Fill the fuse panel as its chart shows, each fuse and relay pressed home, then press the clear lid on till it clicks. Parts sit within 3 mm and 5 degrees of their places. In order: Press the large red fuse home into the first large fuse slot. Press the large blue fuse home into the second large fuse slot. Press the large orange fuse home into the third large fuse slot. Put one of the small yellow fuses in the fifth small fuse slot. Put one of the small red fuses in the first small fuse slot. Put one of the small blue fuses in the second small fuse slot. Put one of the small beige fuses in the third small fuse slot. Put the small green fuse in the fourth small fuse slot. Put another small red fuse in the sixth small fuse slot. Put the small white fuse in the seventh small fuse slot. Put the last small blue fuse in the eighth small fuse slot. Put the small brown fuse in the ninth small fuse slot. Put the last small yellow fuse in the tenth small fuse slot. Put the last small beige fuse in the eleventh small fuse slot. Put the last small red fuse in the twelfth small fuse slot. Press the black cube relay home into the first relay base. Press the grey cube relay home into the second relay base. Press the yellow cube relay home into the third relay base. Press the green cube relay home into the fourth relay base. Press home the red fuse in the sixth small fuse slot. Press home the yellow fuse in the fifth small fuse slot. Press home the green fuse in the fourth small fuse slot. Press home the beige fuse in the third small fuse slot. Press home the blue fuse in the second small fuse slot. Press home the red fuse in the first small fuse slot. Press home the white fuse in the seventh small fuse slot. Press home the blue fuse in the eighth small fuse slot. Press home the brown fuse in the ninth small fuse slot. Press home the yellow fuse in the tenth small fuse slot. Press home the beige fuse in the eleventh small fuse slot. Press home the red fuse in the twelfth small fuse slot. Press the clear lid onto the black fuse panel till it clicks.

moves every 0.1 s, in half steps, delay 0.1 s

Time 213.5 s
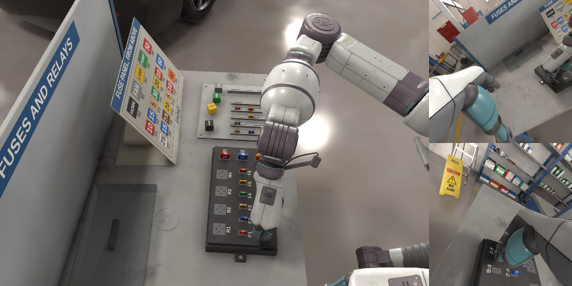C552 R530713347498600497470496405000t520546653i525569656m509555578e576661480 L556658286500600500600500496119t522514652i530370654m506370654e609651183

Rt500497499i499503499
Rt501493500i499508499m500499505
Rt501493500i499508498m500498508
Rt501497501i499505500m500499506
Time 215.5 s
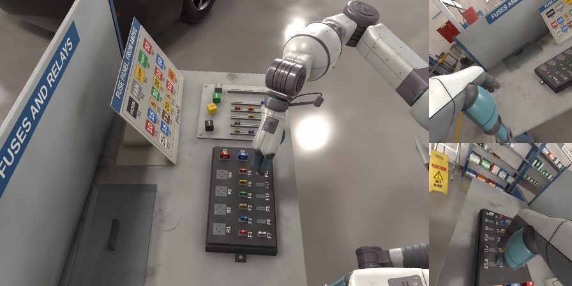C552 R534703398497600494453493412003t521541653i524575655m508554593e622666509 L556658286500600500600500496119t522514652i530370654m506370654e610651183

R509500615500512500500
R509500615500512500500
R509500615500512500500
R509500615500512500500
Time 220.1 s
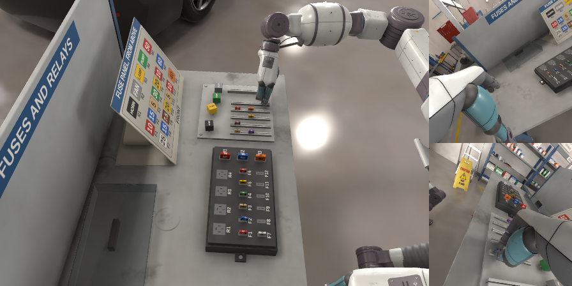C552 R544721477497599490470489405000t521548653i525568655m509555586e660674516 L556658286500600500600500496119t522514652i530370654m506370654e609651183

hold
R500498502m500500496
R501496504
R500482502m500500497
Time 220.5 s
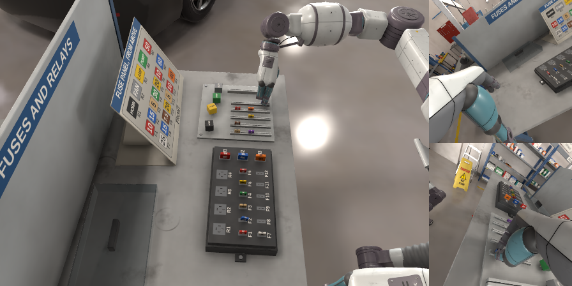C552 R545721477497599490470489405000t521548653i525569655m509555581e660674516 L556658286500600500600500496119t522514652i530370654m506370654e609651183

R500464500t502509497m500501498
R498438498
R498422492
R496424468
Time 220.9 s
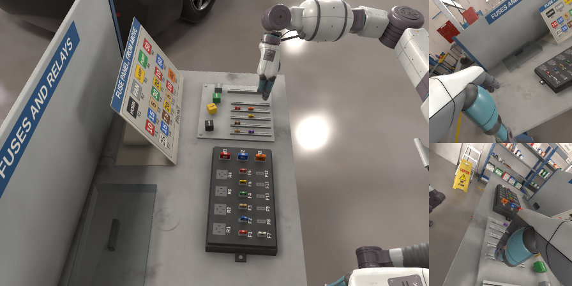C552 R544712477497599490470489405000t521548653i525569655m509556579e659674516 L556658286500600500600500496119t522514652i530370654m506370654e609651183

R494442440
R489468413
R487486394
R487498384
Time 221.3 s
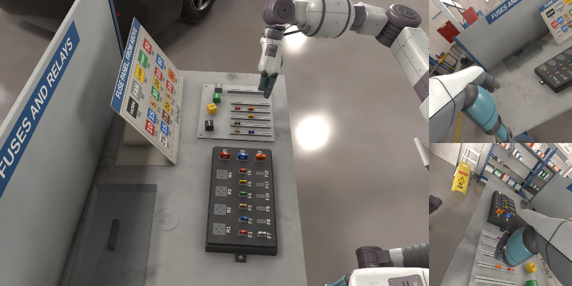C552 R543702461497599490470490405000t521548653i525569655m509556579e654672516 L556658286500600500600500496119t522514652i530370654m506370654e609651183

R489500382e460490496 Le500500502
R489502382e456486494
R486500380
R486500380
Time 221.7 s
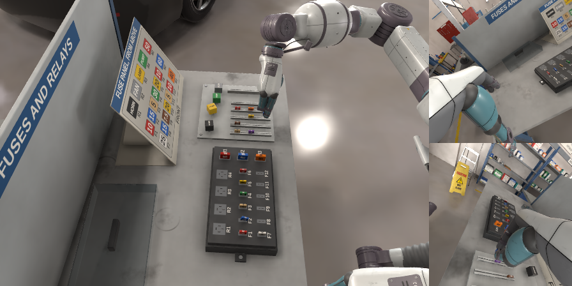C552 R540702438497600491470490405000t521548653i525569655m509556579e644670515 L556658286500600500600500496119t522514652i530370654m506370654e609651183

R487500382
R489500382
R489502382e429484483
R489502382e424480478
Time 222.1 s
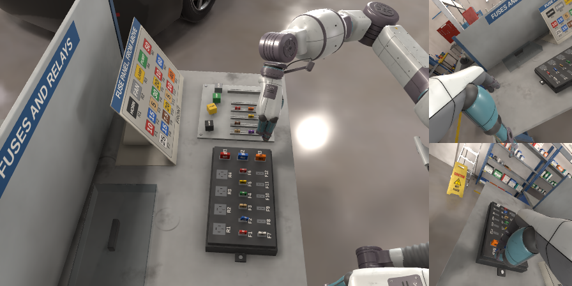C552 R537702414498600491470491405000t521548653i525569655m509556579e630668512 L556658286500600500600500496119t522514652i530370654m506370654e609651183

R487500382498500502500e419478473
R487502382e418480467
R487500382e415476462
R489500382e412476456
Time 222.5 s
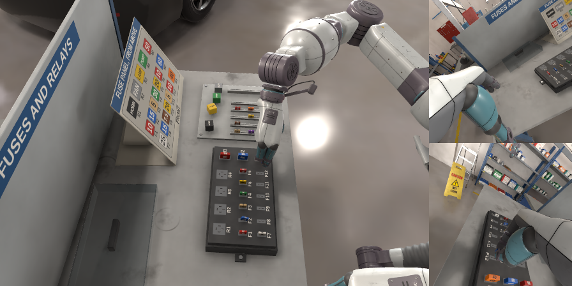C552 R534702391498600491470490405000t521548653i525569655m509556579e613663506 L556658286500600500600500496119t522514652i530370654m506370654e609651183

R487500382e411480452
R488502388e417480451
R488502398e425480452
R491502416e438480455
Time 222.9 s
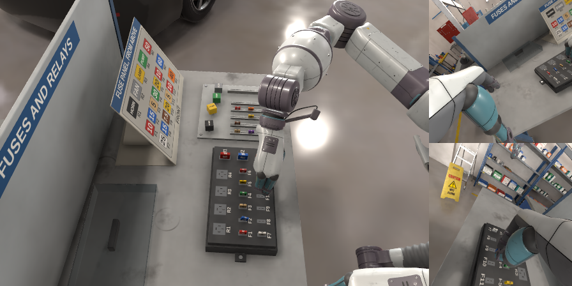C552 R532702371498600491470491405000t521548653i525569655m509556579e600660498 L556658286500600500600500496119t522514652i530370654m506370654e609651183

R493508434e452486463
R495524454
R496538470
R497538484
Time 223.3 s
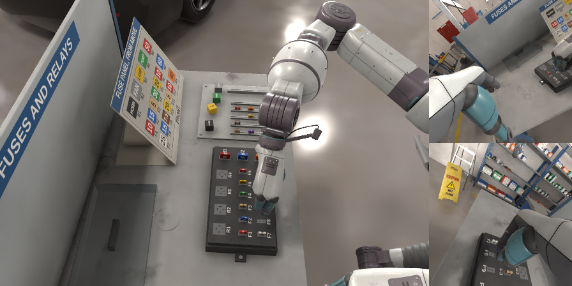C552 R531705359497600491470490405000t521548653i525569655m509556579e589657490 L556658286500600500600500496119t522514652i530370654m506370654e609651183

R499530496
R500518500
hold
hold
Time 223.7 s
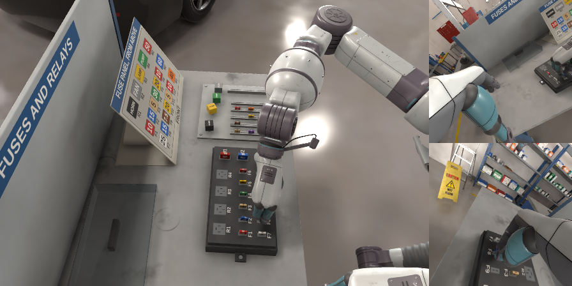C552 R530710357497599490470490405000t521548653i525569655m509556579e587659489 L556658286500600500600500496119t522514652i530370654m506370654e609651183

hold
R502502500
R502506500
R502510500
R502512500
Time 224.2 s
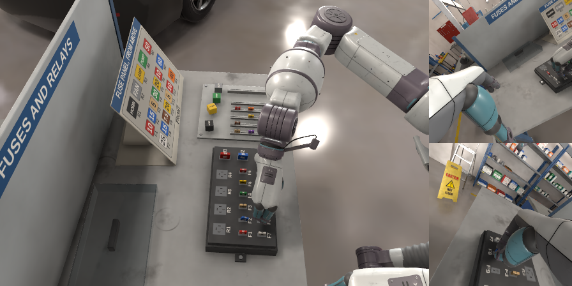C552 R531711357497599490470490405000t521548653i525569655m509556579e587660489 L556658286500600500600500496119t522514652i530370654m506370654e609651183

hold
hold
R500502500
hold
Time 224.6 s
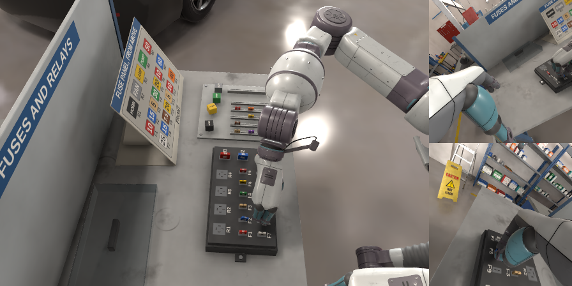C552 R531712357497599490470490405000t521548653i525569655m509556579e587660489 L556658286500600500600500496119t522514652i530370654m506370654e609651183

hold
Rt502514495i502486495
Rt503518494i503483494
R500504500502500500500i503482493
R498506500504500499500t503518493
R498508498506500499500
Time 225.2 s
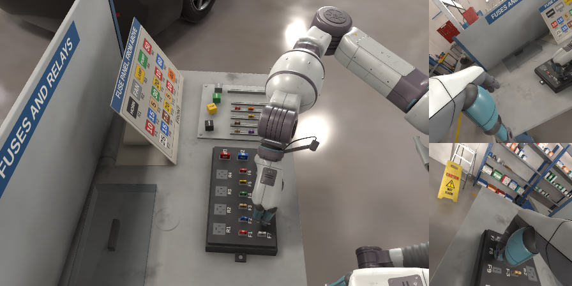C552 R531712357497600491470490405000t521549653i525568655m509556579e587660489 L556658286500600500600500496119t522514652i530370654m506370654e609651183

R498510498508498498500
R498512500508498498500
R498512500507500496500
Re493490493
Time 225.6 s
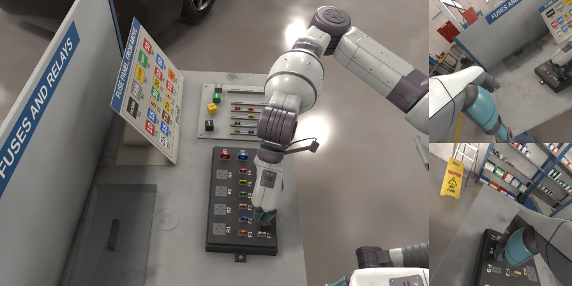C552 R531713357498600495471494405000t521549653i525568655m509556579e585659487 L556658286500600500600500496119t522514652i530370654m506370654e609651183

hold
hold
R498512502
hold
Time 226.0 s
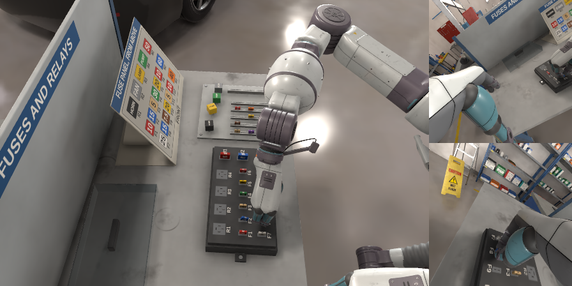C552 R531713357499600496470496405000t521549652i525568655m509556579e584657486 L556658286500600500600500496119t522514652i530370654m506370654e610651183

R498510502498500500500t503514495i503485494m500500499
R498508502496500501500t503512496i502487495
R500506502494500501500t503511497i502488496
R500502502493500504500t503510497i502489496
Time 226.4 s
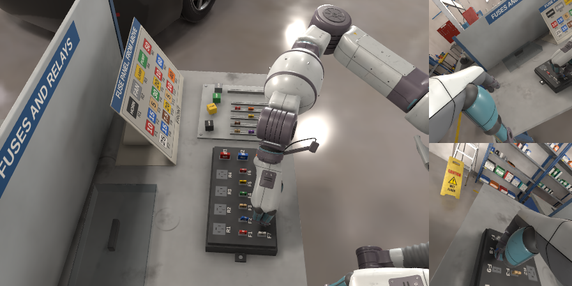C552 R531713357498600495470494405000t521549652i525569655m509556578e585658487 L556658286500600500600500496119t522514652i530370654m506370654e610651183

R500500502493500504500
R500494502t502510497i501490497
R500492500496500501500t502509497i501490497
hold
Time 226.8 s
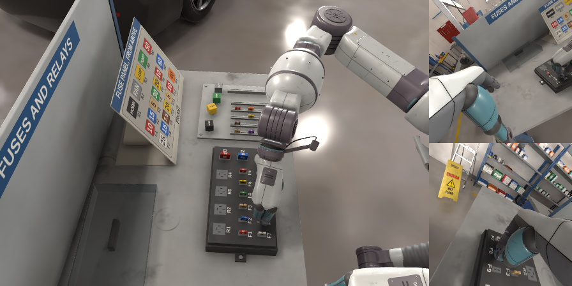C552 R531711357497599490470490405000t522549653i524569655m509556578e587660489 L556658286500600500600500496119t522514652i530370654m506370654e610651183

hold
hold
R500506498i501491497
R498510498
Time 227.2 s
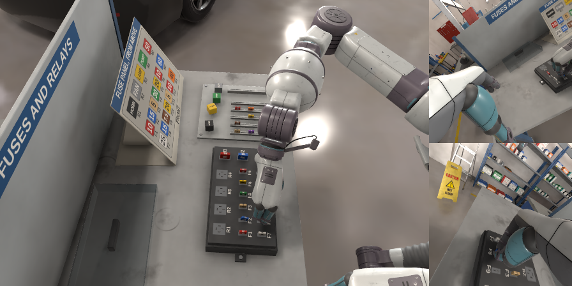C552 R531712357496599490470489405000t522548653i525568655m509556578e587660489 L556658286500600500600500496119t522514652i530370654m506370654e610651183

R498510498
Rt502509498
hold
R500502500
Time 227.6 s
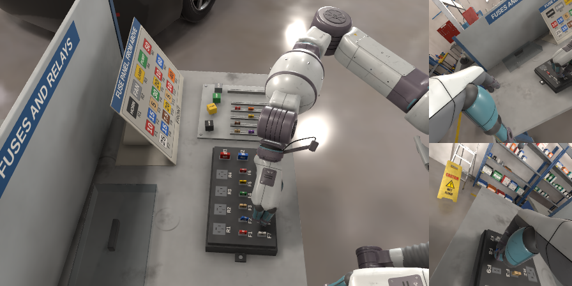C552 R530712357496599490470489405000t521548653i525569655m509556578e587660489 L556658286500600500600500496119t522514652i530370654m506370654e610651183

hold
Rt503514495i502486495m500500501
Rt503518493i503482493
R500504500502500500500
R500506500504500499500t504518494
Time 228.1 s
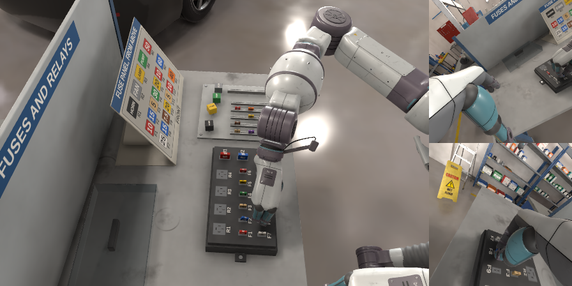C552 R530712357496599490470489405000t521549653i525568655m509556579e587660489 L556658286500600500600500496119t522514652i530370654m506370654e610651183

R500506498505500497500t504517494i503481493
R498508498507500496500
R498508498508500498500
R498510500508500498500
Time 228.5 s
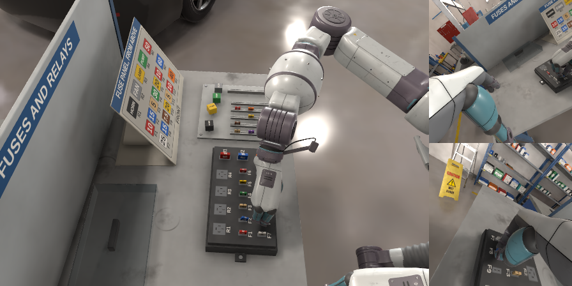C552 R530713357498600493470493405000t521550653i524568655m509556579e586659488 L556658286500600500600500496119t522514652i530370654m506370654e610651183

R498510500
hold
hold
Rt504520492i504478490
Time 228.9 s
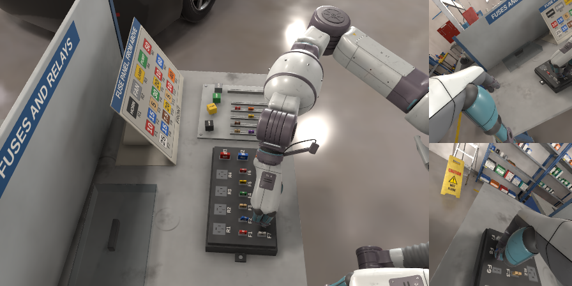C552 R530713357499600496470496405000t521550653i524568655m509556579e584658486 L556658286500600500600500496119t522514652i530370654m506370654e610651183

R498510502t505526489i505473487
R496516503t505527489i505472487
R496520503m500500499
hold
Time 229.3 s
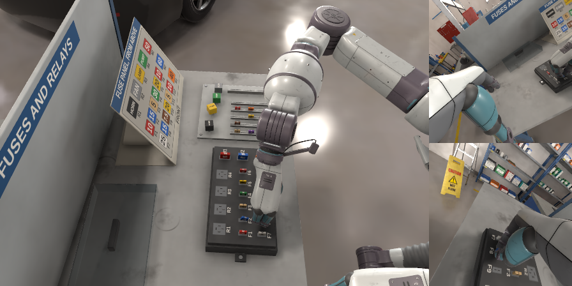C552 R530713357498600496470496405000t522550653i526568655m509556579e584659487 L556658286500600500600500496119t522514652i530370654m506370654e610651183

Rt503527488i504472487
hold
hold
hold
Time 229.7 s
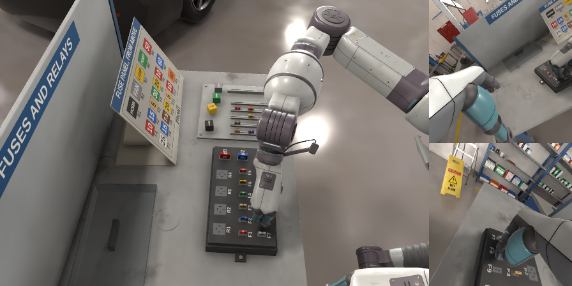C552 R531713357498600496470496405000t521550652i525568655m509556578e584659487 L557658286500600500600500496119t522514652i530370654m506370654e610651183

R496510503e500494500
R496504501
R498502500
hold
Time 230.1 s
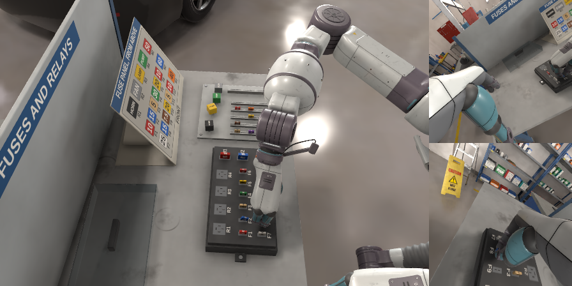C552 R530713357499600496470496405000t521550652i525568655m509556578e584657486 L556658286500600500600500496119t522514652i530370654m506370654e609651183

hold
hold
Rt503521492i504478491
Rt501507498i501492498
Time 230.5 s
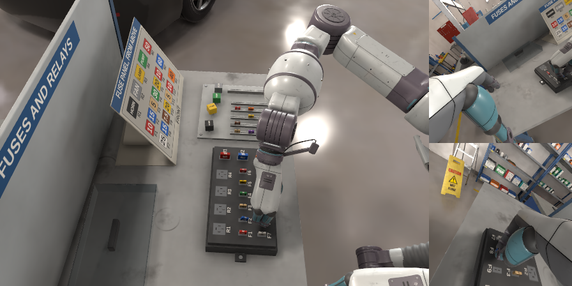C552 R531713357499600496470496405000t520550652i525568655m509556578e584657486 L556658286500600500600500496119t522514652i530370654m506370654e609651183

Rt500499500i500501500
hold
Rt500499500
Ri500500499
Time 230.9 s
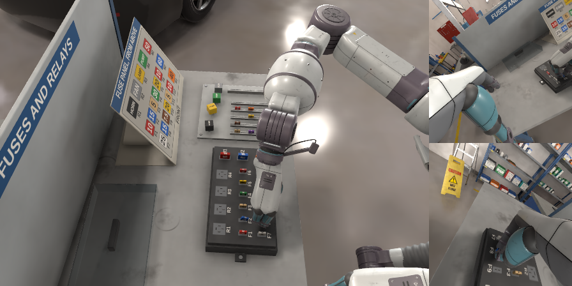C552 R531713357499600496470496405000t520548653i524571655m509556578e584657486 L556658286500600500600500496119t522514652i530370654m506370654e609651183

Rt500497500i499502500
Rt500494500i499505500m500499503
Rt501492500i499505500m500499505
R498502500t501492501i499505500m500497507
R498500500t501492501m500500508
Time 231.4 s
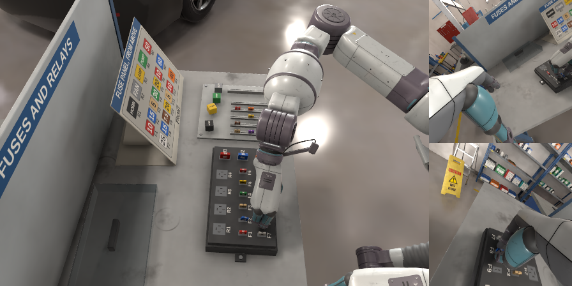C552 R530713357499600496470496405000t520545652i524574655m509555581e584657486 L556658286500600500600500496119t522514652i530370654m506370654e609651183

R498490500t501494501i500501500
R498476502t501495501i500498500m500500504
R498460511t500500501m500500503
R496452521500502500500t500503500m500500503
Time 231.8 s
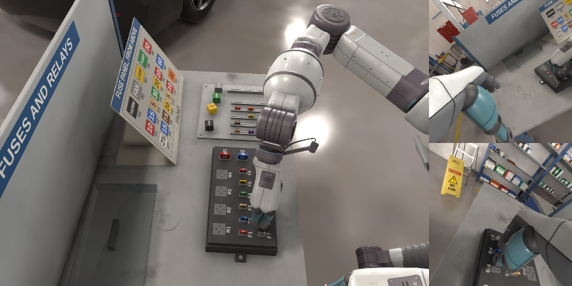C552 R530711357499600496470496405007t522538653i524577655m509554589e584657486 L556658286500600500600500496119t522514652i530370654m506370654e609651183

R492460542500504500500m500500503e531486522
R490474563500504500500m500501502
R486490584498506500500
R485498599498508500500
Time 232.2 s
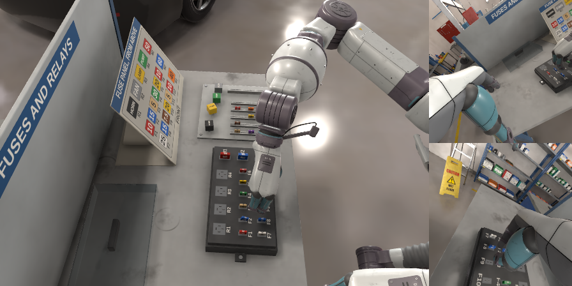C552 R529704365498600496468496405004t522540653i524575655m509554592e590655491 L556658286500600500600500496119t522514652i530370654m506370654e609651183

R483500609498508500500e573522551
R482500614498508500500e574516546
R480500614498508500500
R482502614500508500500
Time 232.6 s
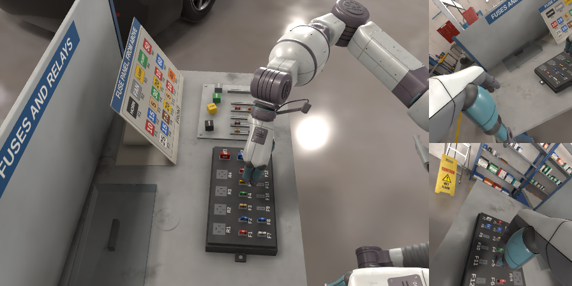C552 R526703386497600494463494407004t522541653i524575655m509555593e605660501 L556658286500600500600500496119t522514652i530370654m506370654e609651183

R482502614500508500500
R482500614500508500500e561516529
R482500614498508500500e556512524
R482500614498508500500e555512522
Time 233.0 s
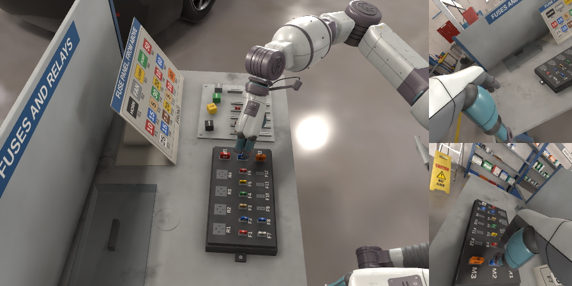C552 R523703409497600493458492409004t522541653i524575655m509555593e618665508 L556658286500600500600500496119t522514652i530370654m506370654e610651183

R482502614500510500500e548514517
R481500612500510500500e544510516
R483500611500508500500e539508513
R483504607498508500500e535508509
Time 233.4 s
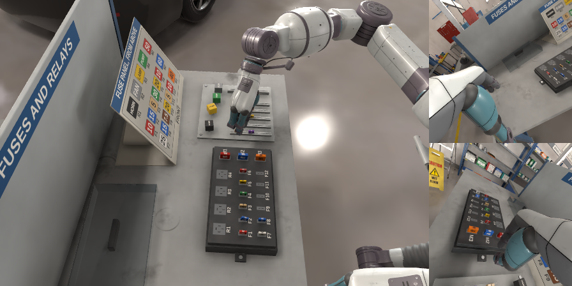C552 R519703434495600491452490413004t522541653i524575655m509555593e631667512 L556658286500600500600500496119t522514652i530370654m506370654e610651183

R486518593500508500500e526508507
R488532572
R493540544
R496538521500502502500
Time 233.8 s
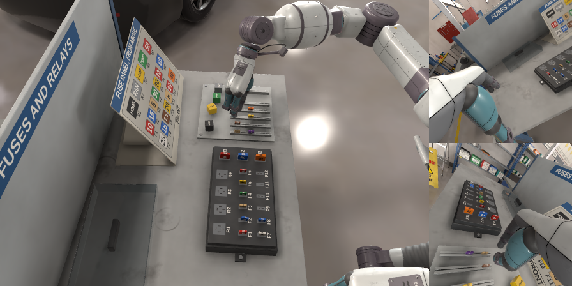C552 R516707452495599491449489415004t522541653i524575655m509555593e635669513 L556658286500600500600500496119t522514652i530370654m506370654e610651183

R499524504
hold
R500500498502500500500
hold
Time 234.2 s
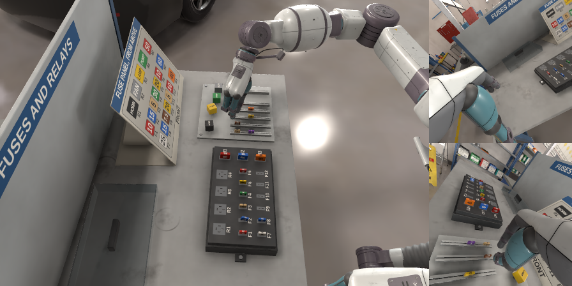C552 R516712453494599491448489415004t522541653i524575655m509555593e636670513 L556658286500600500600500496119t522514652i530370654m506370654e610651183

hold
R504504499500492500500
R507510496500486500500
R511516496500478500500
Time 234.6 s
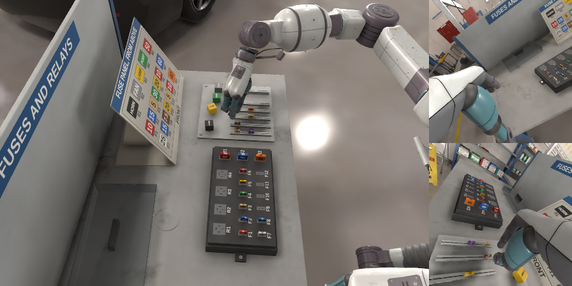C552 R516712453494599491450490414004t522541653i524575655m509555593e635670513 L556658286500600500600500496119t522514652i530370654m506370654e610651183

R511520496500472498500
R511526496500472498500
R509530496500478498500
R508532498500488500500
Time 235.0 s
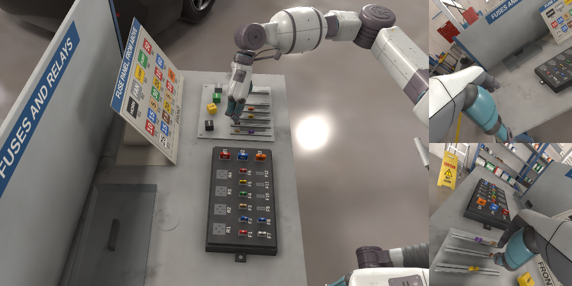C552 R519716452496599490467489406004t522541653i524575655m509555593e632672512 L556658286500600500600500496119t522514652i530370654m506370654e610651183

R504530499500494500500
R500520500
hold
hold
